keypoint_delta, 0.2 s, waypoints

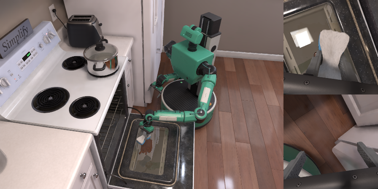R 81 1556 1683, -40 92 4, -77 -35 53, 110. L -23 1439 1048, -24 93 -27, -75 0 67, 37. Camera 1898, -2 68 73, 100 3 0

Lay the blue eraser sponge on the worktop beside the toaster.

R500500500 L528452515501501507487500505
